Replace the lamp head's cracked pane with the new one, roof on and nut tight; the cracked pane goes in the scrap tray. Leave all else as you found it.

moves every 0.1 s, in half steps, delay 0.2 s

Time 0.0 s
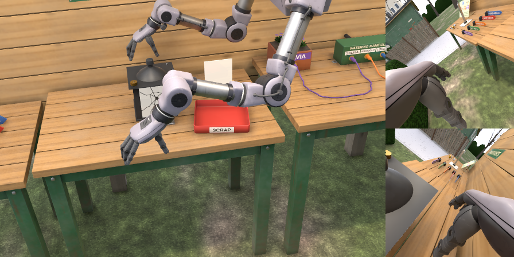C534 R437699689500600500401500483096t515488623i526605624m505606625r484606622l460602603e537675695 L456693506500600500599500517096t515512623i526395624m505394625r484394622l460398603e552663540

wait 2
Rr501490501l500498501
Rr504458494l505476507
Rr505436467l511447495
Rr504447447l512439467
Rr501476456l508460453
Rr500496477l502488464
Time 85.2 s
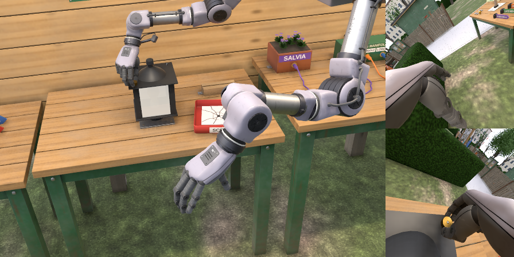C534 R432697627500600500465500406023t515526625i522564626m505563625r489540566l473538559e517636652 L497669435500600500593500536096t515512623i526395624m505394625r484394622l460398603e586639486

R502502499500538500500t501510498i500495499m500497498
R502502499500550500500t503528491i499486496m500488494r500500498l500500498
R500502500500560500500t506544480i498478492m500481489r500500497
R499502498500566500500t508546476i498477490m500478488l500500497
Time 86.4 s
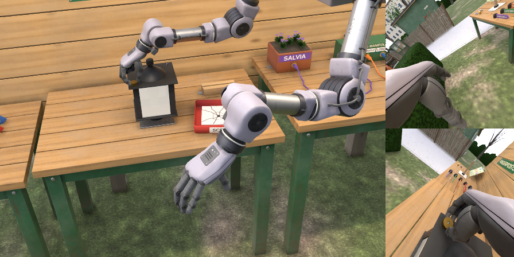C534 R432698627500600500401500486016t506529623i522561625m505560625r489540559l473538554e536648644 L497669435500600500593500536096t515512623i526395624m505394625r484394622l460398603e586639486

R499500496499520498500
R498498488500522500500t516544475i498474488m500485491r500501499l500501499
R499498490500532500500
R496498489498540501500
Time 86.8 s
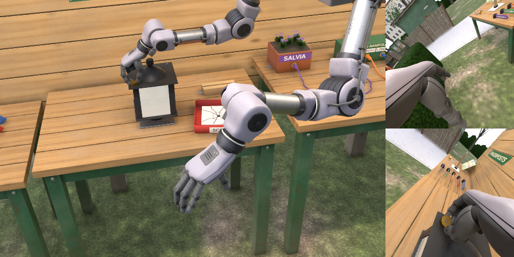C534 R432698629500600500400500500013t510531623i522563625m505555623r488542557l473539552e537649641 L497669436500600500594500535096t515512623i526395624m505394625r484394622l460398603e586639486

R497500492498490501500t510542477i498476490r500501499l500501499
hold
Rt510542477i498473489m500494498
Ri498472488m500490496
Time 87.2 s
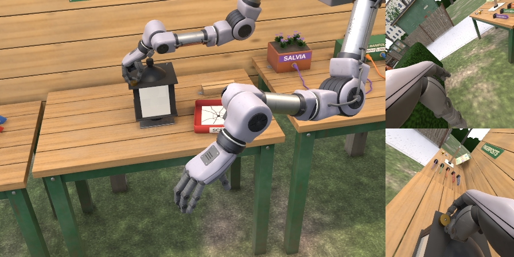C534 R433698630500600501401500510004t511534622i522563625m505544617r488543556l472540551e537649640 L497669435500600500593500535096t515512623i526395624m505394625r484394622l460398603e586639486

Rt511540477
R501498483t512534480i498475489
R502492482t509520491i499486495m500498498r500499503l500499503
R503484484t506496501i500502499m500513502r500497506l501498506
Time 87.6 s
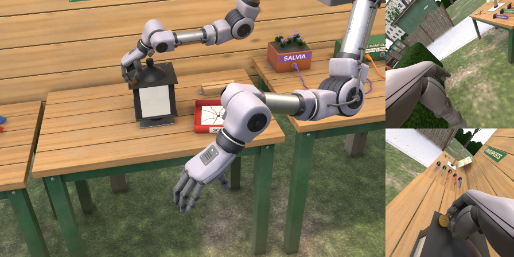C534 R432698631500600501400500505000t508542620i522560625m505549622r488543556l472540551e537649641 L497669436500600500593500536096t515512623i526395624m505394625r484394622l460398603e586639486

R503478484t506481504i501511500m500519503r500498506l500499506
R499474484t507478504i501510499m500519503r500498507l500499505
R499484485t506479503i501510500r500499505l500499504
R499488492500488500500t502492500i500503500
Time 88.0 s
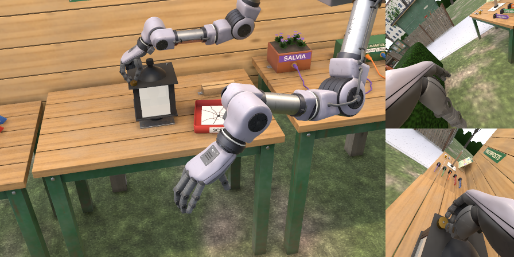C534 R432695629500600500400500505017t512533623i522566625m505564624r489541561l473539556e537649641 L497669435500600500593500536096t515512623i526395624m505394625r484394622l460398603e586639486

R500494494500458500500t500500499r500500502
R501498497499432498500t499503500
R501500502500420500500
R503498501500414500500
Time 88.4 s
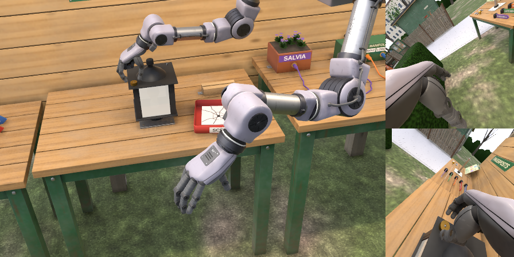C534 R432693627500600500400500491037t516520624i523572625m505571625r489540566l473538559e536648642 L497669435500600500593500536096t515512623i526395624m505394625r484394622l460398603e586639486

R503498501500416500500
R503498501497416499500
R501498502497416499500
R501500502498426501500
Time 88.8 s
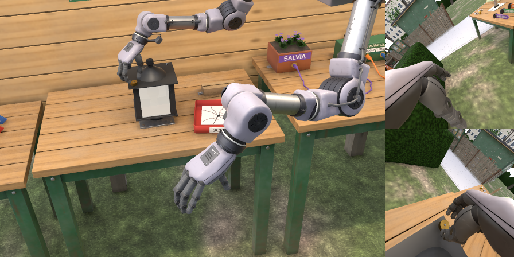C534 R433693627500600501428500431034t515522625i523571625m505572625r489540566l473538560e530644653 L497669435500600500593500536096t515512623i526395624m505394625r484394622l460398603e586639486

R500510500498458501500
R502522499499486498500
R502524499
R500518500500500500500
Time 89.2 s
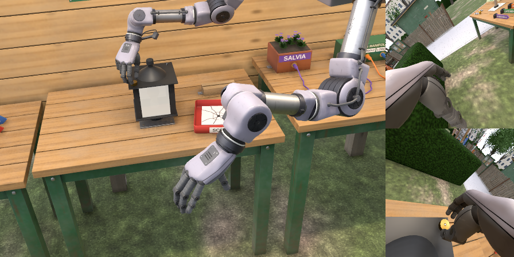C534 R433694627500600500462500408034t515522625i523571625m505572625r489540566l473538560e520637654 L497669435500600500593500536096t515512623i526395624m505394625r484394622l460398603e586639486

hold
hold
hold
R498502501t500501500
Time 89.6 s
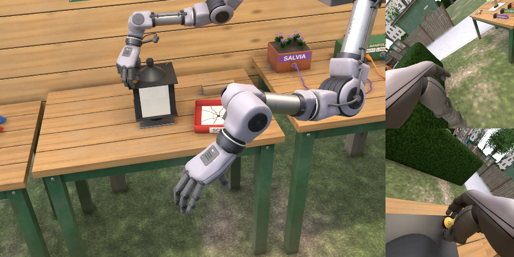C534 R433698627500600500462500407034t515522625i523571625m505572625r489540566l473538560e519637652 L497669435500600500593500536096t515512623i526395624m505394625r484394622l460398603e586639486

Rt500505500i500497500m500496500
Ri500496500m500495500
R500500500500502500500t500506500i500496500
R500500500500514500500t500501500i500496500m500495500
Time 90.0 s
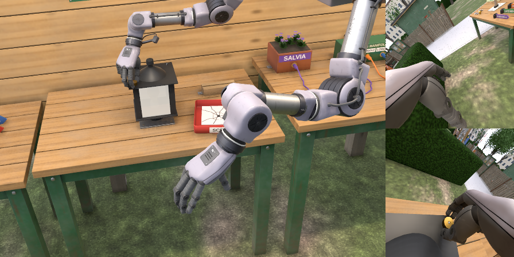C534 R433698627500600500462500407030t515525625i523570625m505570625r489540566l473538560e519637652 L497669435500600500593500536096t515512623i526395624m505394625r484394622l460398603e586639486

R499500498500526500500i500496500m500495500
R499502498500532500500i500496500m500495500
R499500498500532500500i500496500m500500499
R500500500500532500500i500496500m500501500
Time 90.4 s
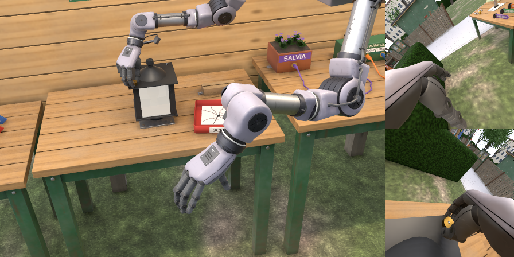C534 R433698627500600500451500413025t515525625i522565625m505564625r489540566l473538560e521639653 L497669435500600500593500536096t515512623i526395624m505394625r484394622l460398603e586639486

R498500501500532500500i500495500
R498500501501534502500t501511498i500496499m500496499r500500499
R498500501501534502500t503527491i499489496m500488495r500500497l500500498
R500502500500534500500t505541482i499483492m500482491
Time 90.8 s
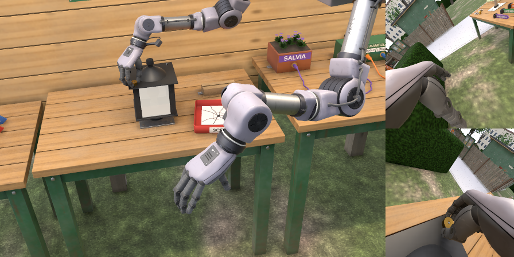C534 R433698627500600500431500427024t514525625i522562626m505565625r489540566l473538560e527642653 L497669435500600500593500536096t515512623i526395624m505394625r484394622l460398603e586639486

R497500499500532500500i499481492r500500497l500500497
R496498499501532502500t508539482m500483492r500500497
R494498502501532502500t511542479i498480492m500480491l500500498
R494498502500534500500t513545476i498479491m500478489r500500497l500500498
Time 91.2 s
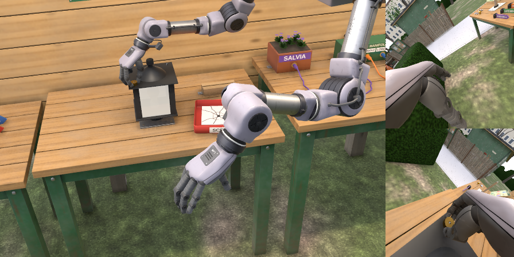C534 R433698627500600500416500446018t510528624i522561625m505563624r489540563l473538557e532645651 L497669435500600500593500536096t515512623i526395624m505394625r484394622l460398603e586639486

R494498502500532500500r500500497l500500498
R495498504501524502500t516546476l500500498
R499498503500490500500t517546475r500501497l500501498
hold
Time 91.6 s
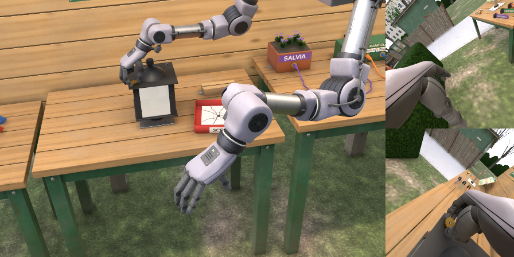C534 R433698626500600499407500464018t507529624i522559624m505563625r489540560l473538555e535647647 L498669435500600500593500536096t515512623i526395624m505394625r484394622l460398603e586639486

hold
Rt516545475i498479490r500501499l500501498
hold
Rt509525492i499489496m500488495l500500499
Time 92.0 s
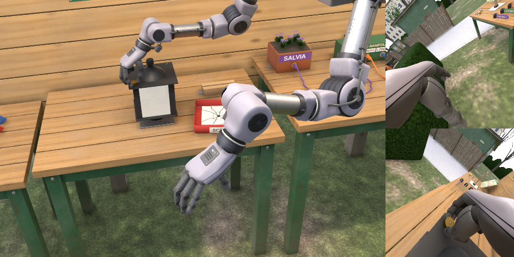C534 R433698627500600499408500460018t509529624i522560625m505563625r488541556l473539552e534647648 L497669435500600500593500536096t515512623i526395624m505394625r484394622l460398603e586639486

R498498501t499500500i500499500m500499500r500499500l500499501
Ri500501500m500501500
R498498501t500500499
R498488501t501501500i500501500m500501500
R498470501t501500500i500501500m500501500
R500446500t501497500i500504500m500505500r500500501l500500501
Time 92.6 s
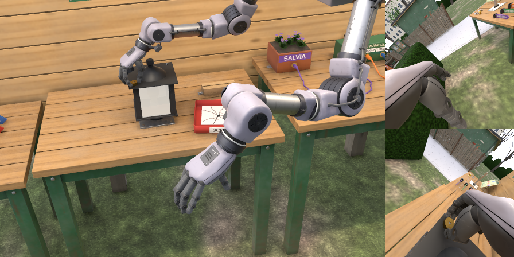C534 R433698627500600499408500460023t508526624i522562625m505565625r488541556l473538553e534647648 L497669435500600500593500536096t515512623i526395624m505394625r484394622l460398603e586639486

R504424499t504494500i501509500m500508500r500499505l500500504
R518416496t505492500i501511500m500511500r500499506l500499505
R539416491t505491500i501512500m500511500r500499506l500499505
R551440489t503491500i501512500m500511500r500500505
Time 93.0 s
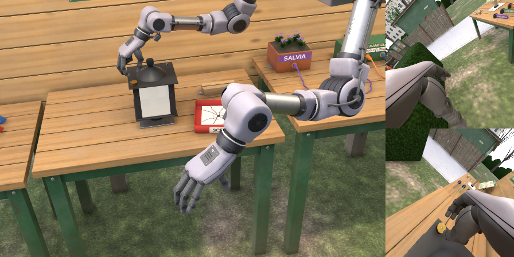C534 R433684626500600499408500460033t510522624i522568625m505571625r489540559l473538555e534646650 L497669435500600500593500536096t515512623i526395624m505394625r484394622l460398603e586639486

R547470490t502490500i501512500m500511500l500500502
R531494492t501489500i501512500m500512500
R515500495m500508500
Rm500503500r500500501
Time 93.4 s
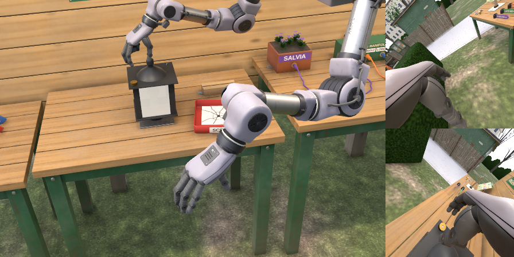C534 R443674624500600499408500461058t515511624i524583625m505585625r489540565l473537559e539648654 L497669435500600500593500536096t515512623i526395624m505394625r484394622l460398603e586639486

hold
Rm500499500
hold
hold
R499502498
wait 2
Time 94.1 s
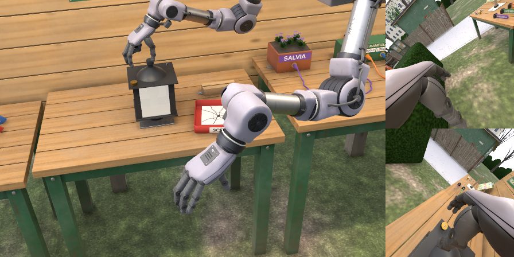C534 R444674624500600499408500460070t515504624i524589625m505590625r489540566l473537559e541648654 L497669435500600500593500536096t515512623i526395624m505394625r484394622l460398603e586639486

hold
hold
hold
hold
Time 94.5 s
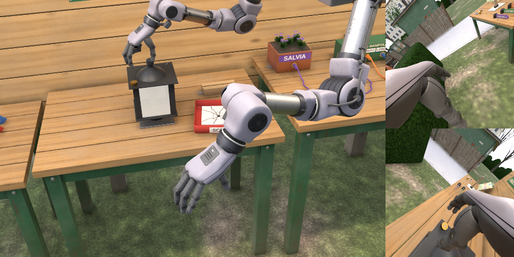C534 R444674624500600499408500460070t515504624i524589625m505590625r489540566l473537559e541648654 L497669435500600500593500536096t515512623i526395624m505394625r484394622l460398603e586639486

hold
hold
hold
hold
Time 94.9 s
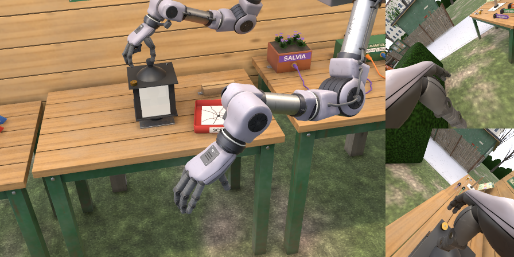C534 R444674624500600499408500460070t515504624i524589625m505590625r489540566l473537559e541648653 L497669435500600500593500536096t515512623i526395624m505394625r484394622l460398603e586639486

hold
hold
hold
hold
